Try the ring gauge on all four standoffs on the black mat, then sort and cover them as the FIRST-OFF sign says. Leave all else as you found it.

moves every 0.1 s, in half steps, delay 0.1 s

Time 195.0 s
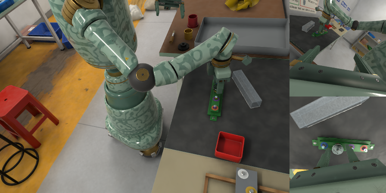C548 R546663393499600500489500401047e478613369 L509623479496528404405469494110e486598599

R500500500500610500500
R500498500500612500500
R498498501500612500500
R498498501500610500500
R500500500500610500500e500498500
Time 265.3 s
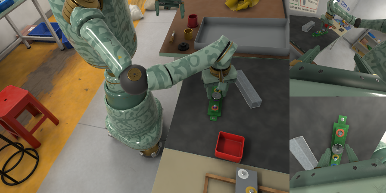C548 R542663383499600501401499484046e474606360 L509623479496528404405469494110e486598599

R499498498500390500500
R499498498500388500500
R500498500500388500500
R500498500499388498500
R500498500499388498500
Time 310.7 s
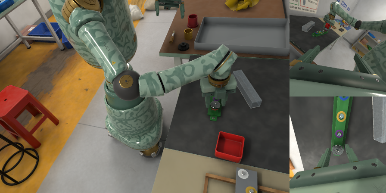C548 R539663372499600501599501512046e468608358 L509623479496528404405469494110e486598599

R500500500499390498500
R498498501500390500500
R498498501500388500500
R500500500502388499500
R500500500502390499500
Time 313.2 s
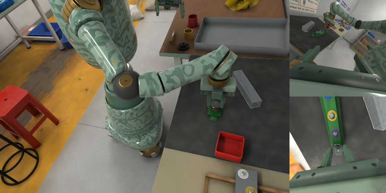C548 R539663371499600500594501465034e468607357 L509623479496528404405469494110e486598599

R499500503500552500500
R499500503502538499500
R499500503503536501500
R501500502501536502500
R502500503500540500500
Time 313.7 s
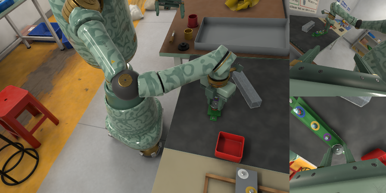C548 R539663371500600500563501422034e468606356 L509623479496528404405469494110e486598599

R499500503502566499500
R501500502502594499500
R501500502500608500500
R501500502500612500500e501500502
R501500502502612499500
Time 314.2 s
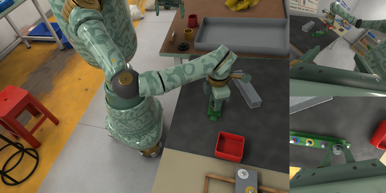C548 R539663372499600500498500400034e469605356 L509623479496528404405469494110e486598599

R501500502501610497500
R501500502499610498500
R501500502500610500500
R501500502502610499500
R501500502502610499500
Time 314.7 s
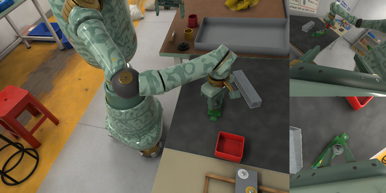C548 R539663372499600500413499451034e469604355 L509623479496528404405469494110e486598599

R500500500500610500500
R500500500500604500500
R500500500499564498500
R500498500500482500500
hold
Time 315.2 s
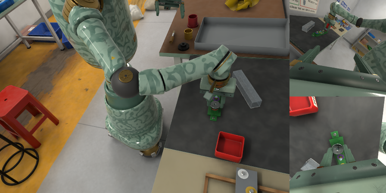C548 R539663372500600501406499533035e469602355 L509623479496528404405469494110e486598599

hold
hold
hold
R497500499500456500500
R497500499500412500500
R500498500500396500500
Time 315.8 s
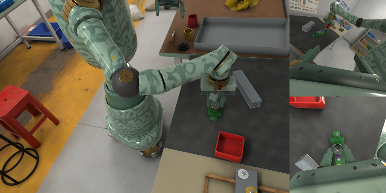C548 R539663372499600501401499516034e469602355 L509623479496528404405469494110e486598599

R500498500500394500500
R500498500500394500500
R500498500502394499500
R500498500502394499500
R502498499502396499500
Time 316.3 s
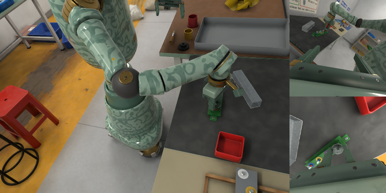C548 R539663372499600501439500421034e469604355 L509623479496528404405469494110e486598599

R503498501500396500500
R501498502501394497500
R501500502501394497500
R502500503502394499500e499512505
R502498503502394499500
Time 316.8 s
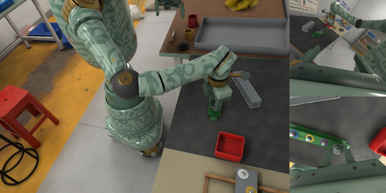C548 R538663371499600500532501405034e468605356 L509623479496528404405469494110e486598599

R502498503502394499500
R500498504502394499500
R500498504502396499500
R500498504503394501500
R499498505503394501500
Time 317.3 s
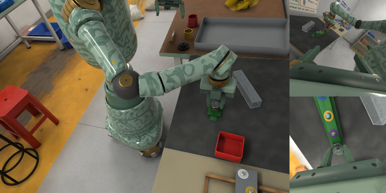C548 R539663371499600500597501475034e468607357 L509623479496528404405469494110e486598599

R499498505504394500500
R499498505503394501500e498512508
R499500505503394501500
R497500506503394501500
R496500505503396501500
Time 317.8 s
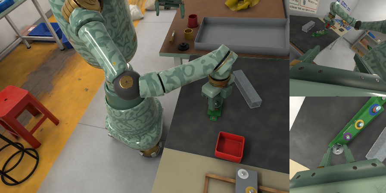C548 R539663371499600500580501560034e468609358 L510623479496528404405469494110e486598599

R496500505503394501500
R495500503503394501500
R495500503501394502500
R497500502501394502500
R497500502501402502512
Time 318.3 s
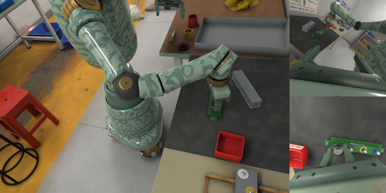C548 R539663372500600500484500599034e468610359 L510623479496528404405469494110e486598599

R496498500501440502500
R497498499501488502500
R500498500500544500500
R500500500500588500500e500502500
R498500501500608500500
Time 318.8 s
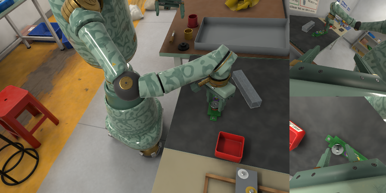C548 R539663372499600501447499585046e468610359 L509623479496528404405469494110e486598599

R498500501498612501500
R500498500498612501500
R500498500500612500500
R498500501500612500500
R498500501498612501500
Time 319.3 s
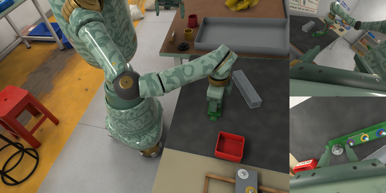C548 R539663372499600501552500585046e468609358 L509623479496528404405469494110e486598599

R500498500498612501500
R500498500500612500500
R499500498500612500500
R499500498498610501500
R498498501498610501500
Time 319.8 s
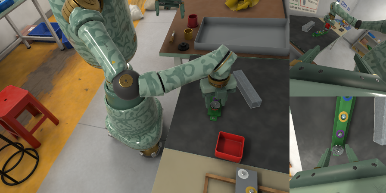C548 R539663372499600501600501497046e468607357 L509623479496528404405469494110e486598599

R499498503500612500500e500500500
R498500501500612500500
R500500500500612500500
R500498500500612500500
R498500501498612501500
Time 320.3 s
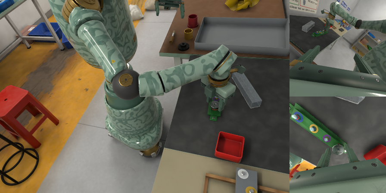C548 R539663372499600501548501412046e468606356 L509623479496528404405469494110e486598599

R500498500498612501500
R500498500500604500500
R500498500500566500500
R497500499500524500500
hold
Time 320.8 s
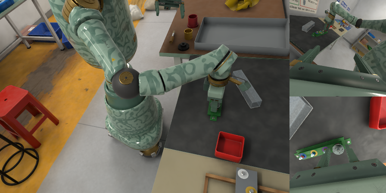C548 R539663372499600501460500408046e469604356 L509623479496528404405469494110e486598599

hold
R497498499
R497496499500500500478
R497496499500498500500
R500498500500490500500
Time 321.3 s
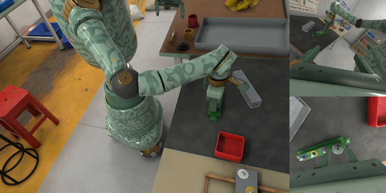C548 R538663372499600501459500409035e468604355 L509623479496528404405469494110e486598599

R500500500500452500500
R500498500500412500500
R498498501500392500500
R498498501502388499500
R500498500502390499500
